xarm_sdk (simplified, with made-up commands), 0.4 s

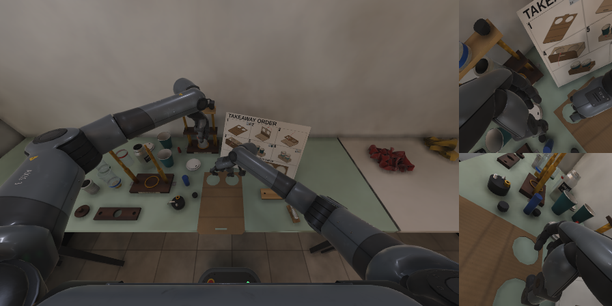R 570 35 850, 1 2 -100, 21 98 3, 28, tips 18 16 108, 27 77 109, 6 44 75, -13 40 67. L 636 119 1051, -47 1 -88, -87 14 47, 30, tips 17 -23 124, 26 -70 124, 6 -70 124, -13 -41 67. Base. Head 0 49. Camera 128 0 1527, 66 0 -75, 0 -100 0
right.set_servo_cartesian([570.0, 35.0, 850.3, 178.5, 0.1, 167.8])
right.set_gripper_position(245)
right.move_thumb(17.6, 16.2, 108.2)
right.move_index(26.7, 76.8, 109.1)
right.move_middle(5.6, 44.0, 74.9)
right.move_ring(-13.1, 40.5, 66.6)
left.set_servo_cartesian([635.6, 118.9, 1051.3, 152.2, -3.3, -97.2])
left.set_gripper_position(267)
left.move_thumb(17.0, -23.4, 123.9)
left.move_index(25.6, -70.1, 124.2)
left.move_middle(5.6, -70.0, 124.2)
left.move_ring(-13.1, -40.6, 66.9)
base.move(0.0, 0.0, 0.0)
head.move(0.0, 48.8)

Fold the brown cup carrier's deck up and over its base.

right.set_servo_cartesian([571.0, 36.3, 811.9, 178.1, 0.0, 167.8])
right.set_gripper_position(247)
right.move_thumb(17.7, 15.5, 108.9)
right.move_index(27.3, 76.8, 109.1)
right.move_middle(5.6, 44.0, 75.0)
right.move_ring(-13.5, 40.4, 66.7)
left.set_servo_cartesian([635.5, 118.7, 1051.1, 152.2, -3.3, -97.2])
left.set_gripper_position(269)
left.move_thumb(17.0, -23.7, 124.1)
left.move_index(25.5, -70.3, 124.3)
left.move_middle(5.6, -70.1, 124.0)
left.move_ring(-13.2, -40.6, 67.0)
